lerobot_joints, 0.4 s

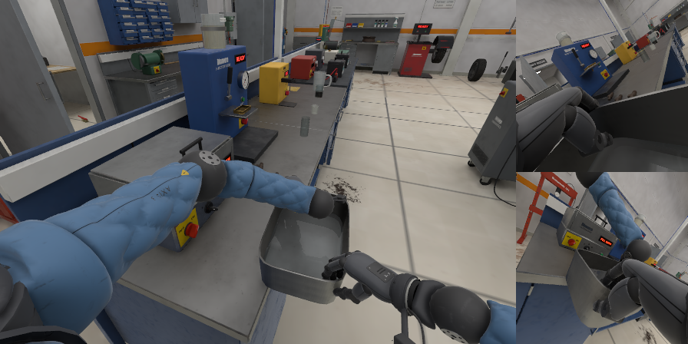R joints 82 22 -107 95 52 -9 36, 467 98 75, 2 43 -90, 39 82 41, 11, tips 17 34 123, 25 64 124, 6 58 125, -13 57 121. L joints 85 22 -115 64 -149 84 -57, 689 334 69, 31 35 -88, -46 -76 -46, 15, tips 16 -24 123, 24 -56 123, 6 -55 125, -13 -52 121. Torso joints 420. Head 36 32. Camera 117 54 565, 69 49 -53, 58 -81 0
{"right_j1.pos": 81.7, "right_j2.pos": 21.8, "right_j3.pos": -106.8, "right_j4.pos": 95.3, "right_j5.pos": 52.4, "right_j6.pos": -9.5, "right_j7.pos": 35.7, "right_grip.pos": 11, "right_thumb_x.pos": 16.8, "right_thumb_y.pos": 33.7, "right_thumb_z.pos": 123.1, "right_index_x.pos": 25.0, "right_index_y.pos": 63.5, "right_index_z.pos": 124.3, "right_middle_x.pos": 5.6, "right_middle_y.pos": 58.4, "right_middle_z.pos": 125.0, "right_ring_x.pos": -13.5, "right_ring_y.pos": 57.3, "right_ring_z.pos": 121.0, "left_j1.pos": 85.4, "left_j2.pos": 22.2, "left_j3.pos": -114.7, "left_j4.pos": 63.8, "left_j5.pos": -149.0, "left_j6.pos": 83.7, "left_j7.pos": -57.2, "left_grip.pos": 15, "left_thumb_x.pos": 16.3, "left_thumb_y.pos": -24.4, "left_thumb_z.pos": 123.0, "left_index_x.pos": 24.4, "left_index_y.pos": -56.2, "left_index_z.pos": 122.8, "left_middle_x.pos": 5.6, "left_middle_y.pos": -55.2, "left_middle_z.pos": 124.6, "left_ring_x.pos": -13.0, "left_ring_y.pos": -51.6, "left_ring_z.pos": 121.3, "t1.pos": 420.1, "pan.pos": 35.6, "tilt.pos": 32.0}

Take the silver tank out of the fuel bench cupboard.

{"right_j1.pos": 81.2, "right_j2.pos": 22.2, "right_j3.pos": -106.3, "right_j4.pos": 95.6, "right_j5.pos": 52.0, "right_j6.pos": -9.5, "right_j7.pos": 35.6, "right_grip.pos": 0, "right_thumb_x.pos": 21.0, "right_thumb_y.pos": 64.1, "right_thumb_z.pos": 109.0, "right_index_x.pos": 24.0, "right_index_y.pos": 47.4, "right_index_z.pos": 118.2, "right_middle_x.pos": 5.6, "right_middle_y.pos": 47.0, "right_middle_z.pos": 119.1, "right_ring_x.pos": -13.7, "right_ring_y.pos": 53.9, "right_ring_z.pos": 119.2, "left_j1.pos": 85.1, "left_j2.pos": 21.9, "left_j3.pos": -115.2, "left_j4.pos": 63.7, "left_j5.pos": -150.1, "left_j6.pos": 84.3, "left_j7.pos": -56.3, "left_grip.pos": 1, "left_thumb_x.pos": 22.0, "left_thumb_y.pos": -58.3, "left_thumb_z.pos": 110.6, "left_index_x.pos": 23.4, "left_index_y.pos": -46.1, "left_index_z.pos": 118.9, "left_middle_x.pos": 5.6, "left_middle_y.pos": -43.8, "left_middle_z.pos": 118.5, "left_ring_x.pos": -13.2, "left_ring_y.pos": -51.6, "left_ring_z.pos": 121.3, "t1.pos": 420.7, "pan.pos": 35.6, "tilt.pos": 32.1}
